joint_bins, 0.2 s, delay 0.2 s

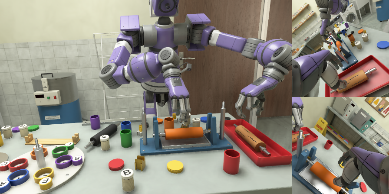R joints 75 21 -59 102 25 -89 53, 543 -18 928, 0 -3 -100, 99 10 -1, 47, tips 15 16 125, 24 78 126, 6 78 126, -10 41 66. L joints 87 47 -65 68 107 -76 -75, 550 237 919, 2 1 -100, -5 100 0, 46, tips 15 -17 124, 23 -77 125, 6 -77 126, -10 -40 66. Torso joints 455. Base. Camera 1190 -167 1190, -96 4 -28, 6 100 -5

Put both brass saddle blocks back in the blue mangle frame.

133 137 128 122 142 142 96 125 128 128 128 128 128 128 128 128 128 128 128 128 132 141 126 175 100 149 191 121 128 128 128 128 128 128 128 128 128 128 128 128 128 128 128 128
